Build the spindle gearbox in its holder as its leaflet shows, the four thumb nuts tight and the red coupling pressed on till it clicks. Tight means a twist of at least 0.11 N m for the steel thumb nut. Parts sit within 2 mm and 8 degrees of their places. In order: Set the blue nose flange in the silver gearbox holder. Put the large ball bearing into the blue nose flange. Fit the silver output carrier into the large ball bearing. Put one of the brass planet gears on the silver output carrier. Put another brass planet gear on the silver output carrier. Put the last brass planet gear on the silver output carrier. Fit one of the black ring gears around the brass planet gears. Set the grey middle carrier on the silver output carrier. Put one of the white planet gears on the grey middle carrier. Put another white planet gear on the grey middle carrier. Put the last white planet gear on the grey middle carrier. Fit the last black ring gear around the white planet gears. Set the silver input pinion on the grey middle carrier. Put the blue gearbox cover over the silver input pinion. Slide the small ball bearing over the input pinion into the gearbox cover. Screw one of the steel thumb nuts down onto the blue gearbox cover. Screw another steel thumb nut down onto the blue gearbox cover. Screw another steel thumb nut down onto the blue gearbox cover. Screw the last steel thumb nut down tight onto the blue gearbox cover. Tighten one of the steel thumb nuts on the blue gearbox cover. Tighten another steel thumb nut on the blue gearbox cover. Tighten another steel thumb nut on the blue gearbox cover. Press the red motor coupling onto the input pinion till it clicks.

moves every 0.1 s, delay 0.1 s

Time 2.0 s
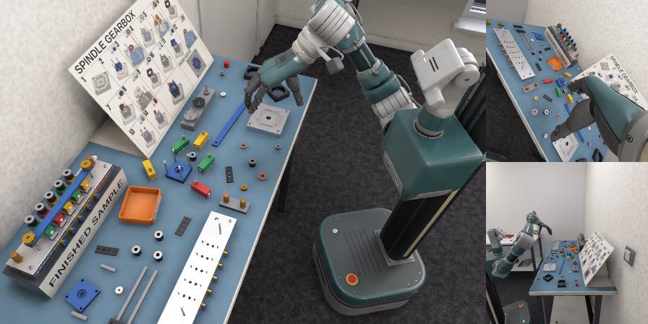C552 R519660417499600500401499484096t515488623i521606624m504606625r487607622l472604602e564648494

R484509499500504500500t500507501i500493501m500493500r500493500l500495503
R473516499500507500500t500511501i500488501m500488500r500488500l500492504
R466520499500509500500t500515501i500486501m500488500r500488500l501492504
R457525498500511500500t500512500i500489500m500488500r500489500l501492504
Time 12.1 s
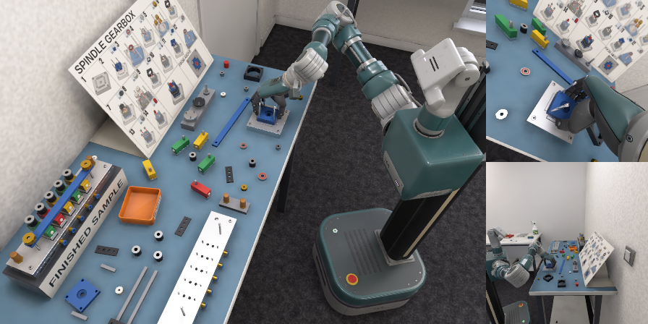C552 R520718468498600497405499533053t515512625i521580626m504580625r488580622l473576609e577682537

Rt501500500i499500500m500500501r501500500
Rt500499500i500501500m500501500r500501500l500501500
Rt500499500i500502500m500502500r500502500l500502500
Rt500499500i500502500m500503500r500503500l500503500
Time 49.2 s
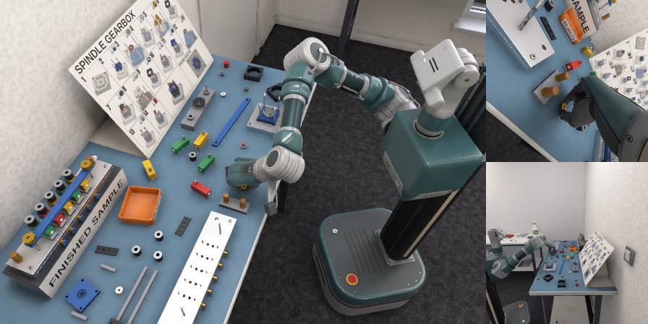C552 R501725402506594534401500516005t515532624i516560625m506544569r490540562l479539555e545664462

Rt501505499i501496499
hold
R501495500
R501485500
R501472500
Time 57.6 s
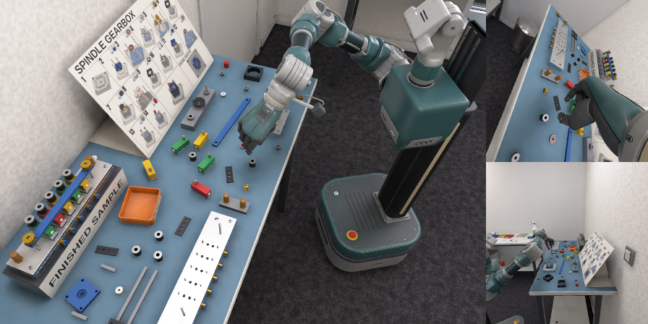C552 R508700414483598515438501422016t515525624i515568626m506544574r490541566l478539560e553665506

R496528477498493500500
R498526487499495500500
R499520494
R500514498
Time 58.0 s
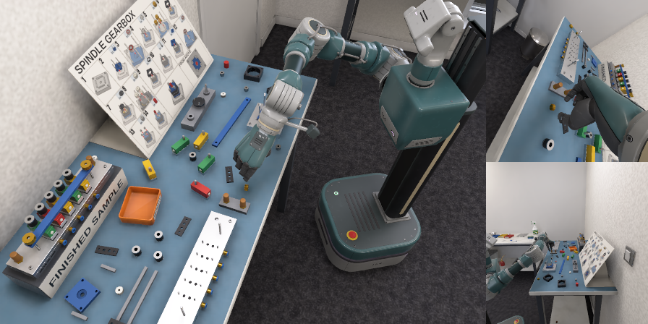C552 R506711403483598511447500415016t515525624i515568626m506544574r490541566l478539560e550673497

R501507499
R501503500
hold
hold
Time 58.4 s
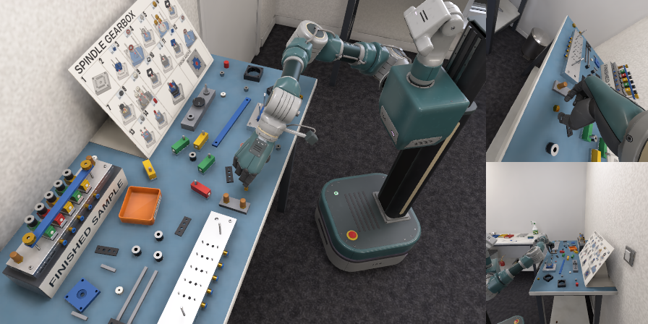C552 R506715402482598511448500415016t515525624i515568626m506544574r490541566l478539560e550675497

R501500500
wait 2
R501501500502498503500
R502502500504496507500
R503503499506494512500
R504504499508492515500
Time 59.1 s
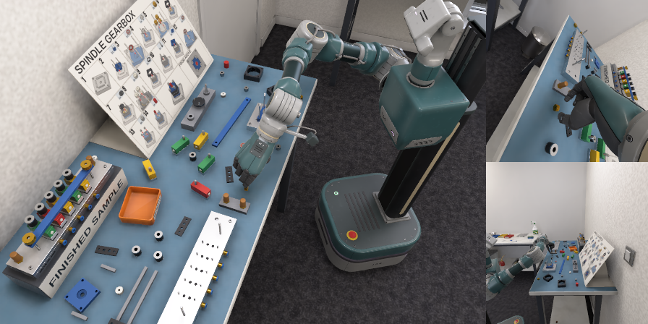C552 R505715402478597513450500413016t515525624i515568626m506544574r490541566l478539560e550674497

R504507499510490519500
R504509500510489523500
R504509500509488524500
R503509501508489522500
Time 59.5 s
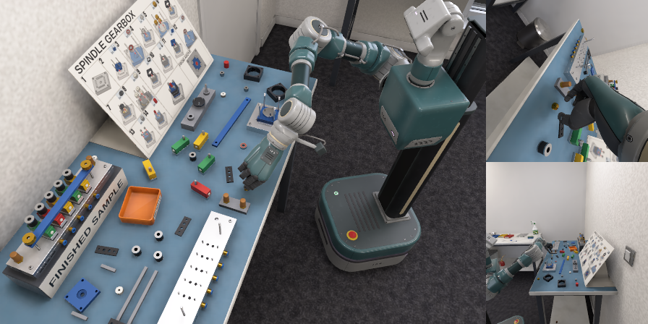C552 R505717402453586520461500408016t515525624i515568626m506544574r490541566l478539560e552671497

R502510501507490519500e505491500
R502511501505492517500e503494499
R502511500504493514500
R501512500502494510500
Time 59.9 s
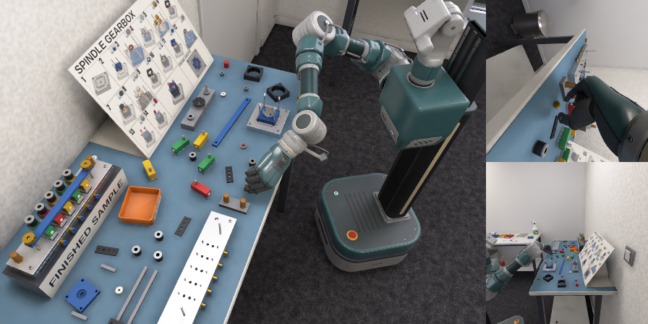C552 R505720402428567519475500403016t515525624i515568626m506544574r490541566l478539560e554667497

R500512501502495507500
R500511501501496505500t500503500i500496500
R500507501t500505500i500494500
Rt500505500i500494500
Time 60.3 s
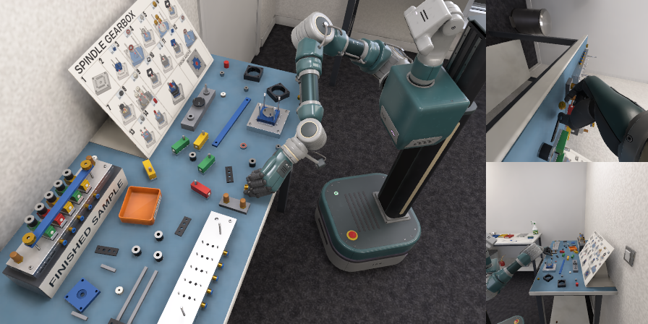C552 R505724402420558515482500402015t515526624i515567626m506544574r490541566l478539560e553668498

Rt500504500i501495500
Rt500504500
Rt500502500i500496499
Rt501506498i501492497m500500498r500500498l501500498
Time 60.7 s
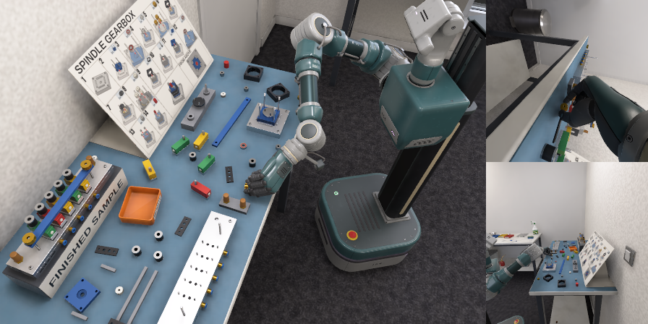C552 R505725402419557514483500402006t515531624i516561626m506544574r490541566l478539560e552669498

Rt501507498i502490497m500500497r500500497
R501500499t500508498i501492498m500500497l501500497
Rm500500497r500500497
Rt501508498m500500497r500500497l501500497
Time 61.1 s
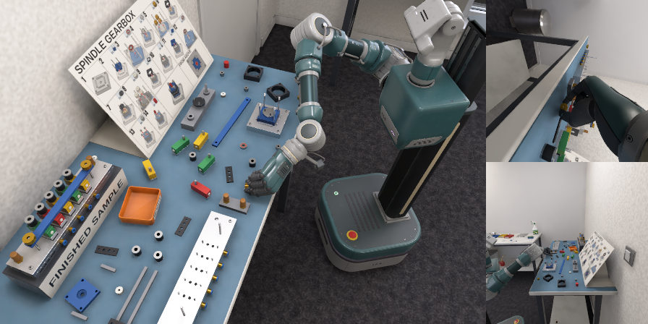C552 R505725402419557514483500402004t515532624i516558625m506544571r490541563l479539557e552669498

Rt501507498m500500497
Rt501506498i501494498m500500497r500500497l500500498
Rt501505499i501495499m500500497l500501498
R501498500t501504499i501496499r499501498
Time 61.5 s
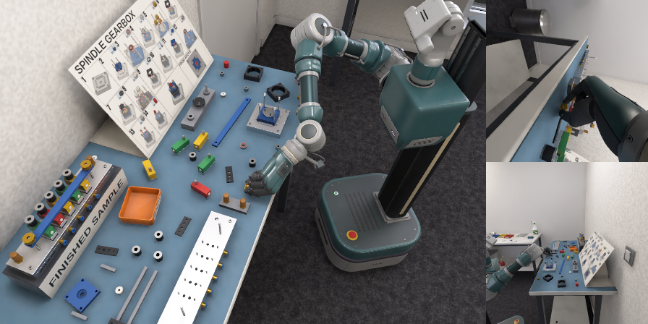C552 R505725402419557514483500402004t515532624i516559625m507544568r491540560l479539554e552669498

R501495500t501506498i501494498l500501499
R501493500t501505499i500495498r499502499
R501493500t501504499i500496499r500501500l500500501
R501495500t501507498i501494498
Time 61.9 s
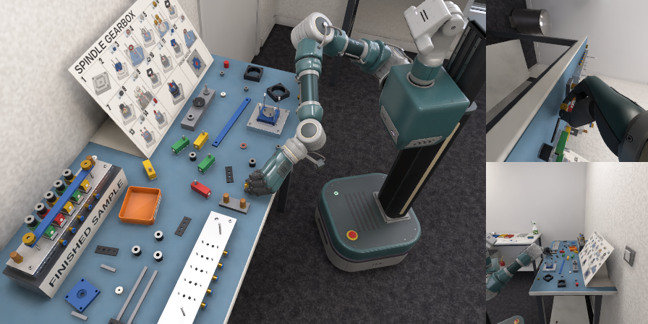C552 R505724402419557514482500402004t515532624i516559625m507544566r490541558l479540553e553668498

R501497500t501508498i501493498m500501499l500501500
Rt501508498i501492498m500501498r500501499l500501499
R501499500t501508498r500501498l500501498
hold
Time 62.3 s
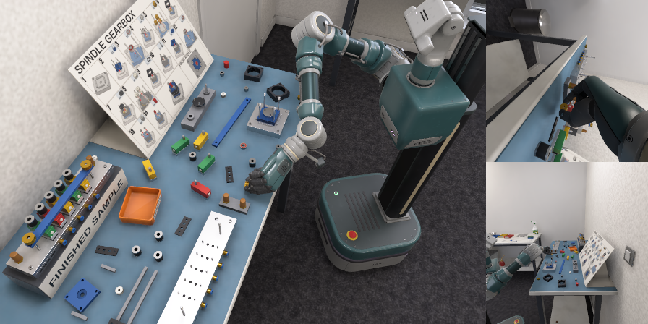C552 R505723402419557514482500402004t515532624i516559626m507545565r490542558l478541553e553667498

Rt500506499i501494498
Rt500504499i501495498m500500501r500500501l501500501
Rt500503500i500496499m500499502r500499502l501499502
Ri500497499m500499503r500499503l501499503
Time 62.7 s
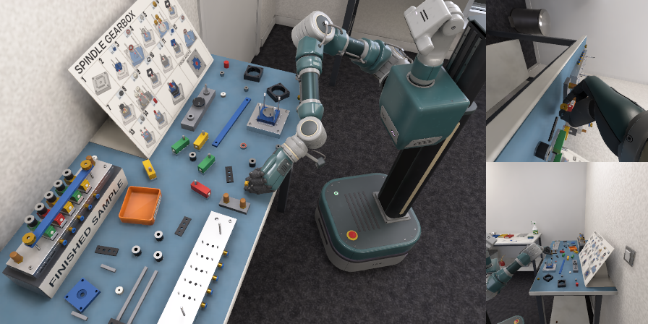C552 R505722402419557514483500402005t515532624i516559626m507545564r490543557l478542552e553667498

Rt500503499i500498499m500499503r500499503
Rt500502499m500500503r500499503l500499502
R501499500m500500503l500499502
R501495500500501498500t501504499i501496499m500500503r500500502
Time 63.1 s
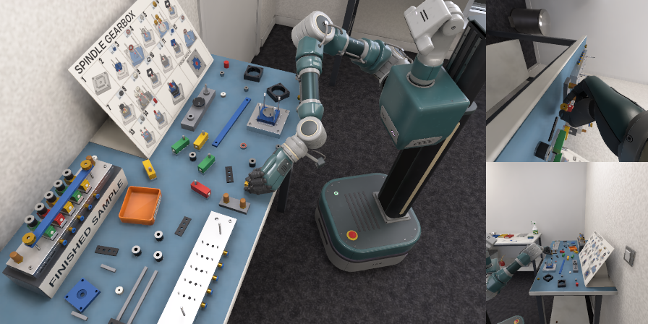C552 R505722402419557514482500402005t515531624i516559625m507544568r490541561l479540555e553667498

R501491499499503495500t501508498i501492498m499500500r499500500
R502490499498505491500t501509498m500500497r500501497l500501498
R503492499497507487500i501492498l501501498
R503493499495509483500m500500497l501501498
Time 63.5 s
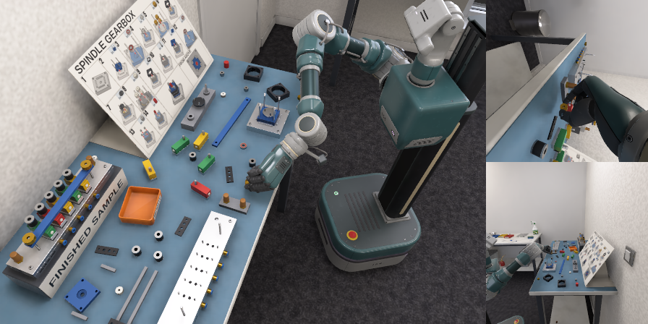C552 R505720402426565517478500402004t515532624i516559626m507544568r490542560l478540555e554666498

R503494499493511479500t501506498i501494498m500500497r500501498l500501498
R503494499492513477500t501504499i501495499m500501498
R503495500491513476500t500503499i500496499m500500501r499500500l500499500
R503495501490513477500t500503499i500497499m500500503r500499502l500499502
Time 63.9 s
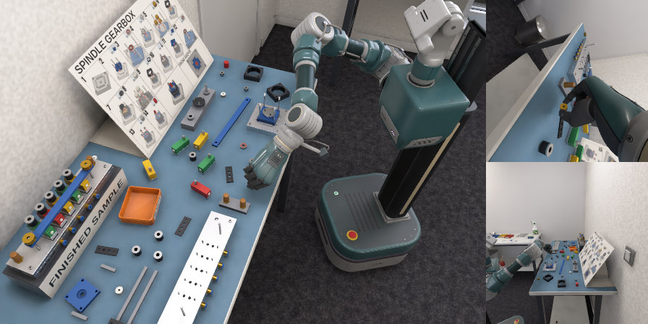C552 R507719402451585520463500407005t515532624i516559626m507544565r490543558l478541553e553668497

R502496502489513477500t500502500i500497499m500499503r500499503
R502496502488513478500i500498499m500500503r500499503l501500502
R503498502487513478500t500502500m500500503l501499502
R503499502485513479500r500499502
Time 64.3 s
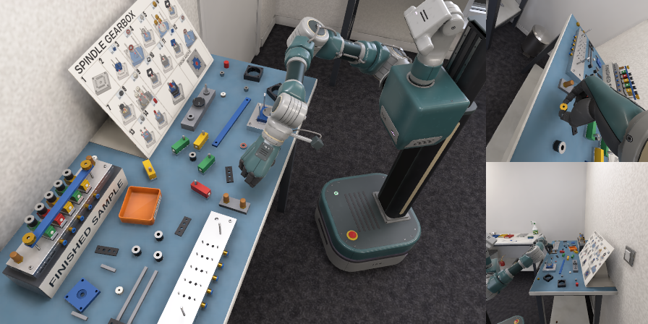C552 R509718403483598511447500415005t515531625i516559626m507544569r490541561l479540555e550673499

R503500502484513480500l500500502
R503501503484513481500i500498500m500500501
R504502503484513481500r500500501l500500501
R504502503483513482500t500502499m499500501
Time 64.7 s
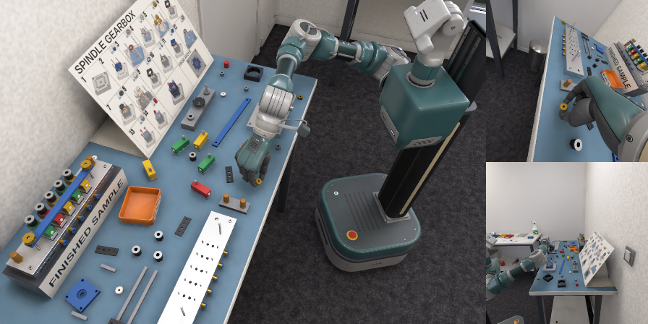C552 R511719403511599490432500426005t515531625i516560626m507544571r490540563l479540557e547678505

R504502503483512483500r500500501
R504503503484511486500m500500501
R505504502486509488500t500501500i500498499
R504507502488508491500
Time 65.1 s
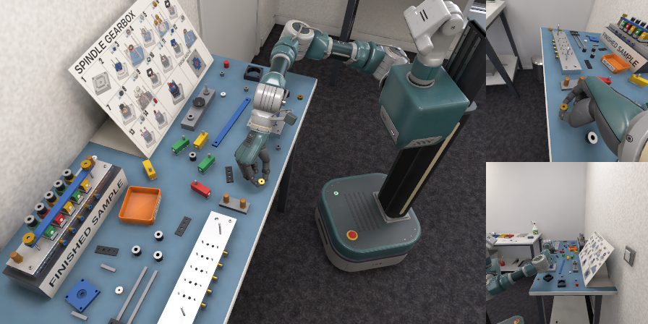C552 R512719403528589465421500438005t515531624i516559626m506544572r490540564l479539558e544685514

R503510501491506493500
R502512501494504496500t500503499
R502512499t501504499i501498499
R501511500t501505499i501497499m500500499r500500499l500500499
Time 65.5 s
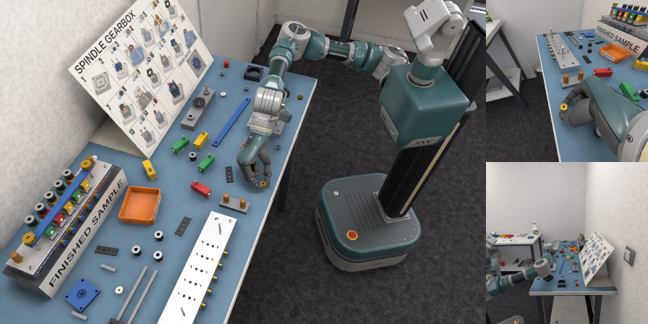C552 R513723404532582453417500444005t515531624i516559626m507544572r490540564l479539558e542689520

R502508499t501507498i501494498m500500498r500501498
Rt501509498i501492498m500500497r500500497l501500498
Rm500500497r500500497l501501498
R501501499i501491498m500500497r500500497l501501498
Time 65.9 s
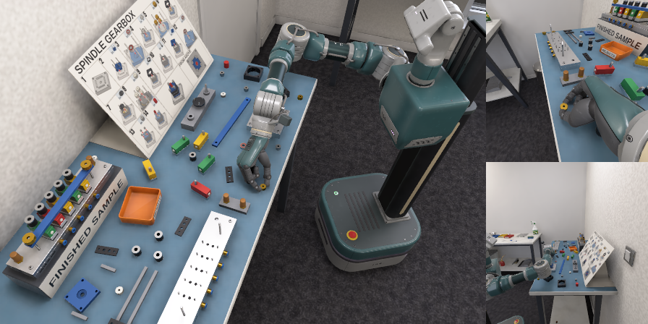C552 R513726404532582452417500444004t515533624i516559626m507544570r490540562l479539556e542691521

Rt501507498i501492497m500500497r500500497l500500498
Rt500505499i500494498m500500497r500501498l500500498
R501496500t500503499i500496499l500501499
R501488501t500502499i501497499m500500501r499501501l500500501
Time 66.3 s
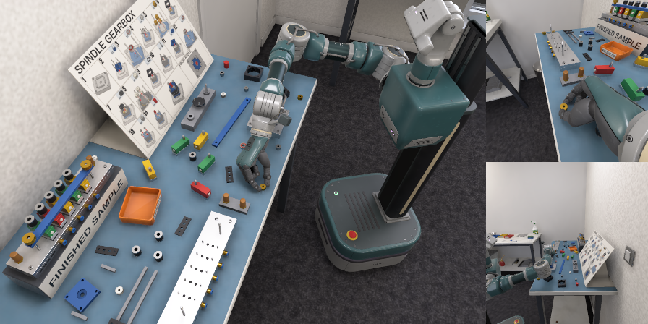C552 R513726404532582453417500444004t516532624i516559625m507544566r490541558l479540553e542691521

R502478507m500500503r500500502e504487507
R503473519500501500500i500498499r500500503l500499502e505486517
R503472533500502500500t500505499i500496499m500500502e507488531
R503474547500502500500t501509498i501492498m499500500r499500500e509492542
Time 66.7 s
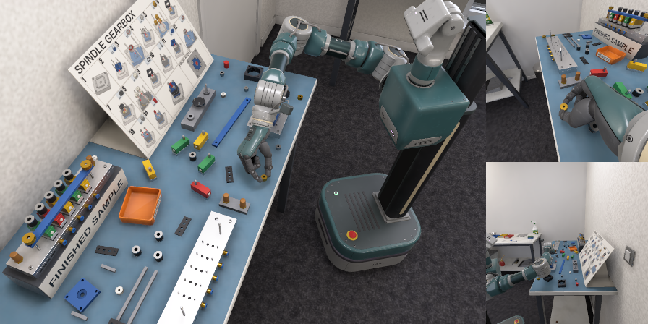C552 R514718408532582452416500445005t515532624i516559625m507544569r490541561l478540555e543687524

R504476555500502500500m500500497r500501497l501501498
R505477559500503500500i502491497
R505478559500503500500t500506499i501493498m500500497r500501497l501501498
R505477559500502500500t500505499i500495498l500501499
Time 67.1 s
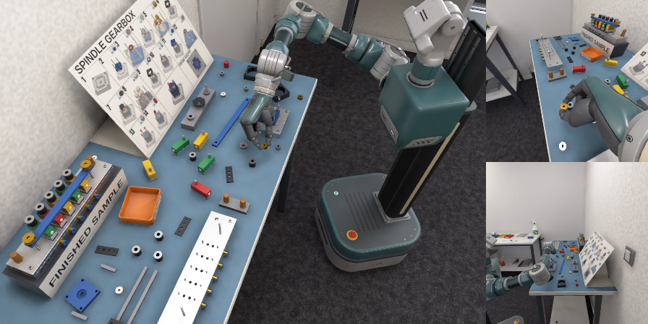C552 R515708431529582450414500449004t515532624i516559626m507544566r490542559l479541553e548684543

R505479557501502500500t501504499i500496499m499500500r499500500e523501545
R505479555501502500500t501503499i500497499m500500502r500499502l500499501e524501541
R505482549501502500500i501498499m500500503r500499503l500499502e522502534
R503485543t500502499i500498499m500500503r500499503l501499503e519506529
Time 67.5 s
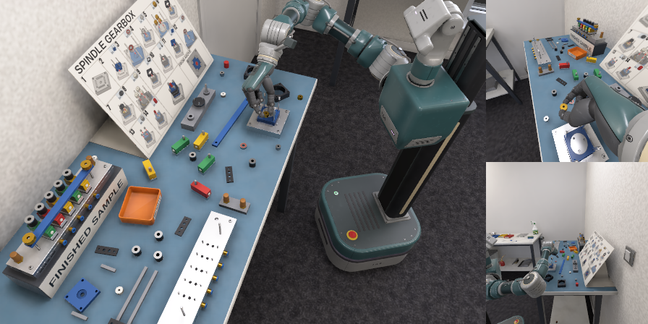C552 R516700454527582450412499452005t515532624i516559626m506544566r490541559l478541553e557684561

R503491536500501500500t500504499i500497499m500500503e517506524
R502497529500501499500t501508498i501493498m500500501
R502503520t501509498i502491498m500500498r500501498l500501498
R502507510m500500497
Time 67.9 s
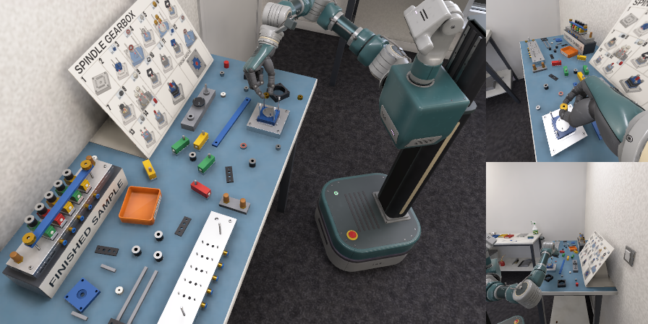C552 R517697468527582449412500453004t515533624i516559625m506544569r490541561l479540556e564686571

R502507504m500500497r500501497
Rt500506498i500493498m500500497r500501497l500501498
R501501500t501505499i500495498l500500498
Rt501504499i500496499m500500501r499500500l501500500
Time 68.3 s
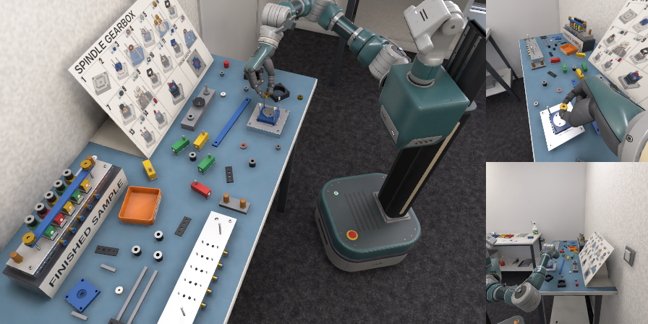C552 R517699470527582449412500453004t515532624i516559626m506544565r490542558l478542553e566688574

Rt500503499i500497499r500499502l501499502
Rt500503499i500498499m500500503r500499503
R501499499500501500500t500502499m500500503r500499503l500499502
Rt500503499m500500503l500499502
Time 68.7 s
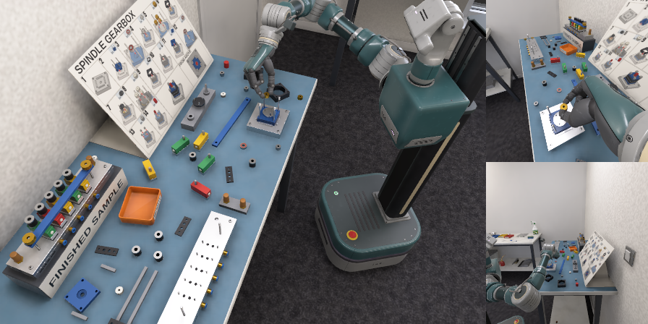C552 R517699470527582449412500453005t515532624i516559625m506544567r490541560l479540554e566688574

Rt501507498i501493498
Rt501509498i501491498m500500498r500501498l500501499
Rm500500497l501501498
R501501499m500500497r500501497l501501498
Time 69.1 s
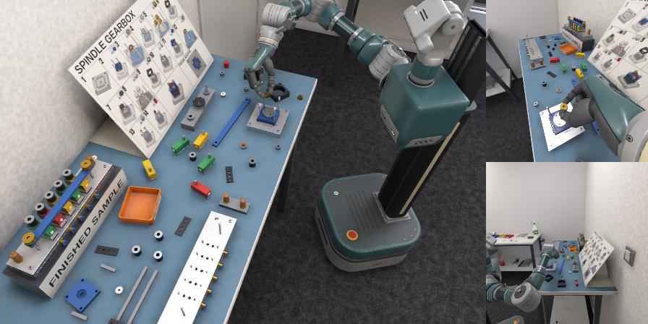C552 R517699470527582449411500454004t515533624i516559626m507544568r490542560l478540555e566688574

R501508499t501507498i501493497m500500497r500501497l500501498
R500516499t501505499i501495498m500501498
R500522499t501504499i501496499m500501500r500499500
R500523499t501505499i501495499m500500502r500499502l501499501
